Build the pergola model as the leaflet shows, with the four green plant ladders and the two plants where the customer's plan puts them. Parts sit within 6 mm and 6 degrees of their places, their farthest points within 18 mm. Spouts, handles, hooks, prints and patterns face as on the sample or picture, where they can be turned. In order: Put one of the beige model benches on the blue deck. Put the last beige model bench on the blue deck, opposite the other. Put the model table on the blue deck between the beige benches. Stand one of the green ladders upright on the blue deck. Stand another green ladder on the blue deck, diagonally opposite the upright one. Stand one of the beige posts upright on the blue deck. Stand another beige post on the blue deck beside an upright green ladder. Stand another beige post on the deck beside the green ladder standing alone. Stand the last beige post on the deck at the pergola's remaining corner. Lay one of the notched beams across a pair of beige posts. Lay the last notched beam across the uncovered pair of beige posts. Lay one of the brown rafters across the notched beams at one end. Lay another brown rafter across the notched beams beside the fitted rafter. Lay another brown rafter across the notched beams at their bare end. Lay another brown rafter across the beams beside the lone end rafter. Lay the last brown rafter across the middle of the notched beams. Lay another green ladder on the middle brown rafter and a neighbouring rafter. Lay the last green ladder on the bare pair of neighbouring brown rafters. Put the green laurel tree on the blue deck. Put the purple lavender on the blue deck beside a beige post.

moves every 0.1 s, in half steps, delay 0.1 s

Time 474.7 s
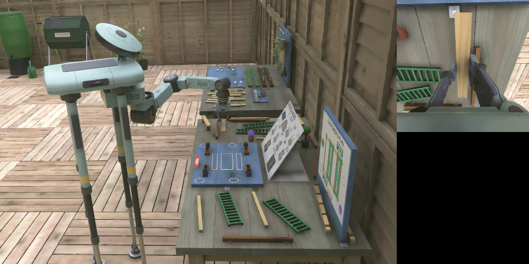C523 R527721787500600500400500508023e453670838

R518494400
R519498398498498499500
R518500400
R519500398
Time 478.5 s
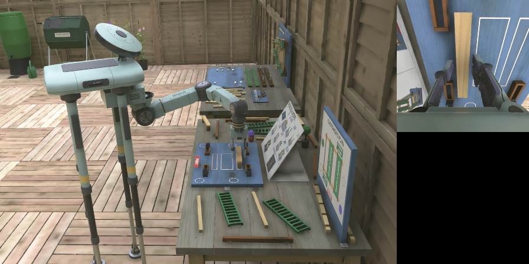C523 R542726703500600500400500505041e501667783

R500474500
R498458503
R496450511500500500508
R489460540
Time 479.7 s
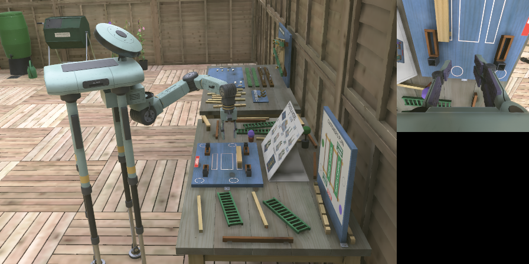C523 R530714738501600500400501499049e481662814

R468502599502494501500
R469500598500496500500
R468500599502494501500
R469500598502494501500
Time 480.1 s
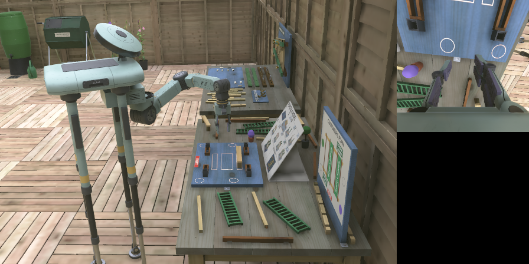C523 R523714760501600499400501495049e465664829

R468500599501494503500
R469500598501494503500
R469500598502494501500
R468500597500494500500
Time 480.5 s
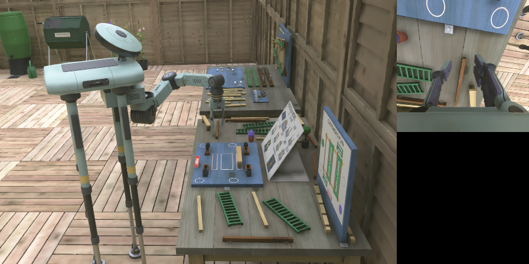C523 R517714782500600500401500490049e448667839

R468500599500494500500e417496520
R467502601502494501500e418480511
R468500599502494501500e424486507
R468500599502494501500e433506508
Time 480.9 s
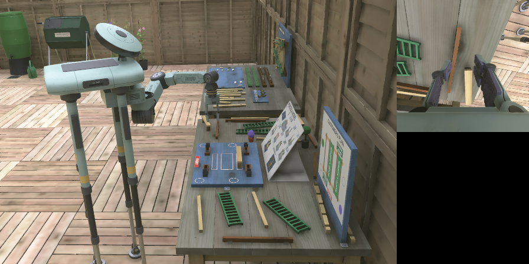C523 R510714804500600500401500486049e430667844

R469504595502496501500e443514507
R471506592500496500500
R477508577500496500500
R485514551
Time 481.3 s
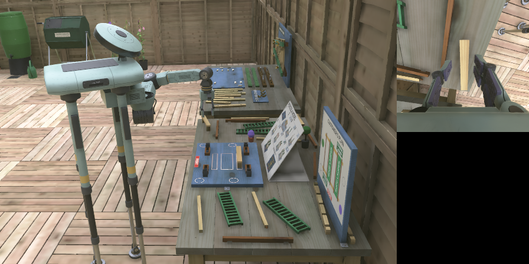C523 R503715825500600499402500482049e416669845

R492514523
R498510508
R501504503
hold
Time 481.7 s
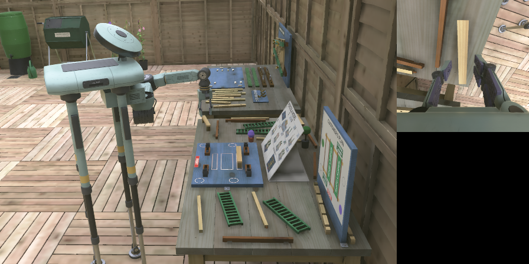C523 R501717833500600499402500481049e412671846

R500500500
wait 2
R500514500
R500530500
R500546500
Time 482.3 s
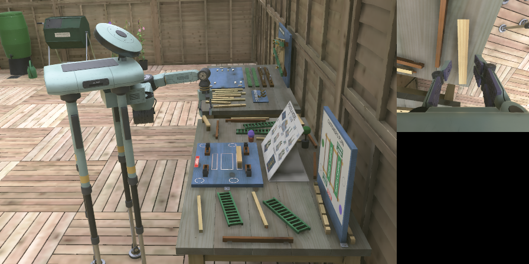C523 R501719833500600500402500481049e412672846

R499550502
R499544502
R500526500500500500460
R500512500502500501460
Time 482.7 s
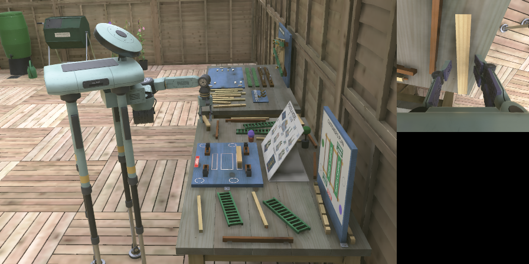C523 R501729833500600500402500481049e412677846

R500506500500500500460
R500502500500500500460
R500500500500500500463
hold
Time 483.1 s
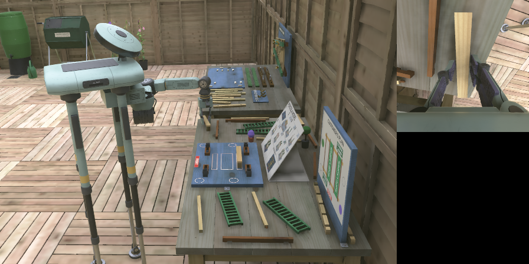C523 R501731833500600500402500481028e412677847

hold
R500488500
R501474498
R501460491
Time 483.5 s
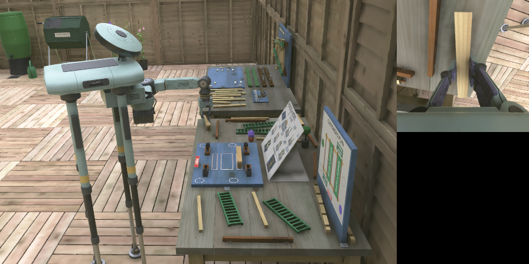C523 R501730833500600500402500481023e412677847

R500452479
R504450454500504500500
R507456428500506500500
R509460413500506500500
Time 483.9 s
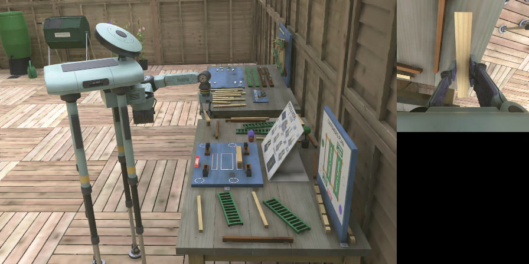C523 R501720828500600500402500482023e413671846

R509464408500504500500
R509464404500504500500
R508466405497506501500
R508470401497506501500
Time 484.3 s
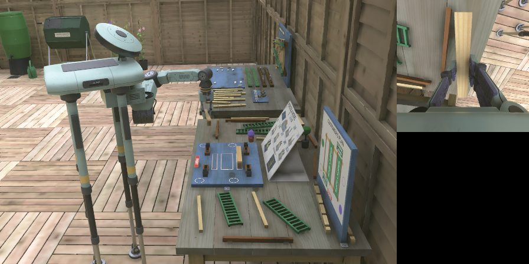C523 R503711808500600501401500486023e422664844

R510476402498506499500
R509478399498506499500
R508482401499506502500
R508490401500504500500
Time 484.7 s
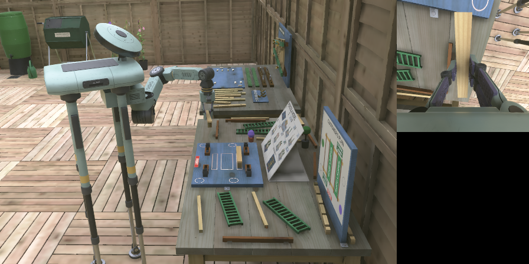C523 R504705786500600501400500490023e434658840

R510494398498506499500
R510500398498506499500e581496468
R509504399498506499500e589512466
R508510401e584504458
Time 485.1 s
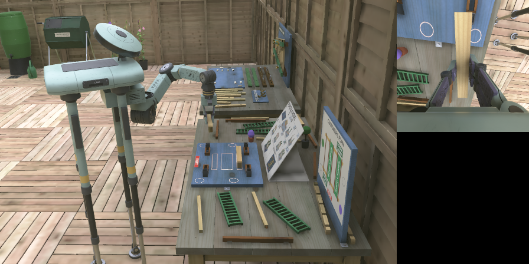C523 R506704763500600501400500494023e451653833

R509514399497504501500e582500450
R510518402498506499500e586518446
R508522401500506500500e587522441
R507524403500506500500
